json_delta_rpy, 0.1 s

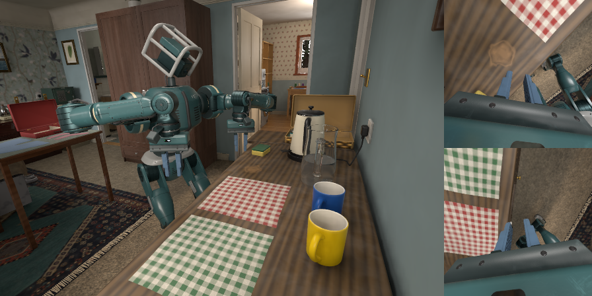R 482 -271 123, 1 0 -100, -67 -74 0, 25. L 413 87 94, 0 0 -100, -65 -76 0, 25. Base. Camera 1073 -568 413, -73 61 -32, 65 76 -4

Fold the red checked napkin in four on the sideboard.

{"right": {"position": {"x": 9.4, "y": 8.6, "z": -4.5}, "rotation": {"roll": 0.3, "pitch": -0.3, "yaw": -4.1}}, "left": {"position": {"x": 5.6, "y": -16.3, "z": -0.6}, "rotation": {"roll": 0.2, "pitch": 0.2, "yaw": -4.2}}}
